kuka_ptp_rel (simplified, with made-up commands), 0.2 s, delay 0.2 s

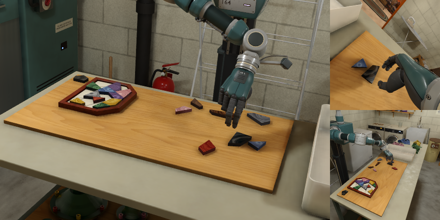R joints 91 -4 -113 79 -126 72 -83, 579 160 74, 3 -8 -100, 100 -4 4, 41, tips 15 19 124, 24 75 125, 6 75 126, -10 40 66, -21 39 59. Torso joints 749. Base. Camera 1771 382 656, -85 -31 -43, -37 93 7

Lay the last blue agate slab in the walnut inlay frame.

PTP_REL {A1 -3.58, A2 -1.89, A3 3.71, A4 -5.08, A5 -1.35, A6 -3.98, A7 -8.69}
GRIP(40.8)
SET_torso({t1 0.9})
